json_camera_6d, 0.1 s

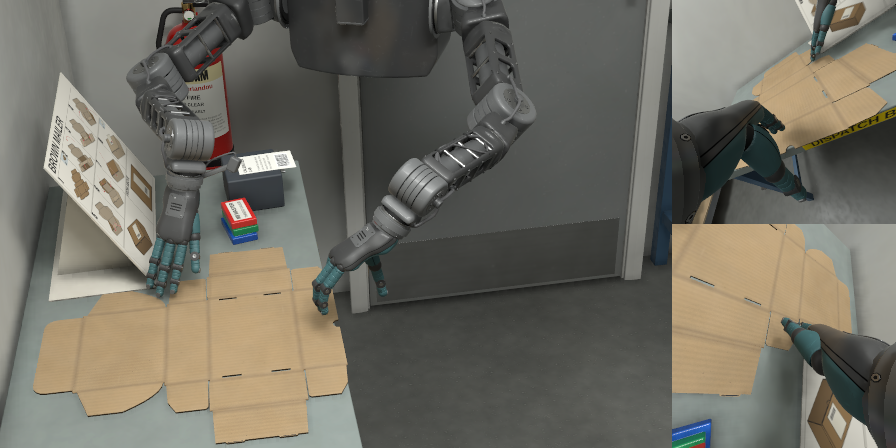R -270 53 1994, 1 60 80, -29 77 -57, 30, tips 56 104 74, 27 144 97, 4 153 102, -18 145 97. L 26 119 1822, -1 87 49, 95 -15 28, 94, tips 15 9 124, 21 -99 126, 4 -102 126, -13 -103 121. Base. Camera 1897, -5 -86 -51
{"right": {"position": [-0.270, 0.053, 1.994], "rotation": [0.956, 0.229, -0.183, -0.293, 0.770, -0.567], "gripper": 0.030, "thumb": [0.056, 0.104, 0.074], "index": [0.027, 0.144, 0.097], "middle": [0.004, 0.153, 0.102], "ring": [-0.018, 0.145, 0.097]}, "left": {"position": [0.026, 0.119, 1.822], "rotation": [-0.311, -0.470, 0.826, 0.950, -0.145, 0.275], "gripper": 0.094, "thumb": [0.015, 0.009, 0.124], "index": [0.021, -0.099, 0.126], "middle": [0.004, -0.102, 0.126], "ring": [-0.013, -0.103, 0.121]}, "base": [0.000, 0.000, 0.000]}

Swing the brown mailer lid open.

{"right": {"position": [-0.269, 0.058, 1.997], "rotation": [0.956, 0.230, -0.183, -0.294, 0.770, -0.567], "gripper": 0.030, "thumb": [0.056, 0.103, 0.075], "index": [0.027, 0.143, 0.097], "middle": [0.004, 0.153, 0.102], "ring": [-0.018, 0.145, 0.097]}, "left": {"position": [0.026, 0.119, 1.822], "rotation": [-0.311, -0.470, 0.826, 0.950, -0.146, 0.275], "gripper": 0.094, "thumb": [0.015, 0.009, 0.124], "index": [0.021, -0.102, 0.125], "middle": [0.004, -0.103, 0.126], "ring": [-0.013, -0.103, 0.121]}, "base": [0.000, 0.000, 0.000]}
